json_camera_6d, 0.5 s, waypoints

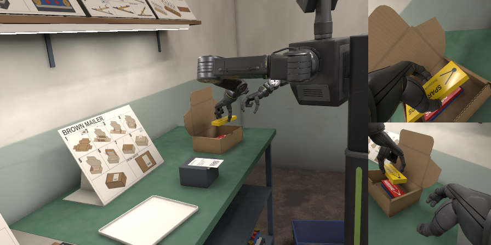R 345 -64 1756, -22 96 -14, -96 -19 21, 45, tips 12 10 104, 20 68 105, 5 69 105, -8 34 56, -18 33 50. L 198 -17 1620, 10 97 24, 71 10 -70, 39, tips 13 -14 104, 20 -66 105, 6 -66 105, -9 -35 47, -18 -35 43. Base. Camera 517, -9 -97 -24
{"right": {"position": [0.345, -0.064, 1.756], "rotation": [-0.180, -0.178, -0.968, -0.958, -0.193, 0.213], "gripper": 0.045, "thumb": [0.012, 0.010, 0.104], "index": [0.020, 0.068, 0.105], "middle": [0.005, 0.069, 0.105], "ring": [-0.008, 0.034, 0.056], "little": [-0.018, 0.033, 0.050]}, "left": {"position": [0.198, -0.017, 1.620], "rotation": [0.697, -0.239, 0.676, 0.711, 0.105, -0.695], "gripper": 0.039, "thumb": [0.013, -0.014, 0.104], "index": [0.020, -0.066, 0.105], "middle": [0.006, -0.066, 0.105], "ring": [-0.009, -0.035, 0.047], "little": [-0.018, -0.035, 0.043]}, "base": [0.000, 0.000, 0.000]}

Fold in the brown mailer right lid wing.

{"right": {"position": [0.346, -0.063, 1.760], "rotation": [-0.180, -0.179, -0.967, -0.958, -0.192, 0.214], "gripper": 0.045, "thumb": [0.012, 0.010, 0.104], "index": [0.019, 0.068, 0.105], "middle": [0.005, 0.069, 0.105], "ring": [-0.008, 0.034, 0.055], "little": [-0.018, 0.033, 0.049]}, "left": {"position": [0.198, -0.017, 1.623], "rotation": [0.697, -0.237, 0.677, 0.711, 0.104, -0.696], "gripper": 0.025, "thumb": [0.014, -0.034, 0.100], "index": [0.019, -0.055, 0.104], "middle": [0.005, -0.055, 0.103], "ring": [-0.009, -0.035, 0.047], "little": [-0.018, -0.035, 0.042]}, "base": [0.010, -0.027, 0.106]}
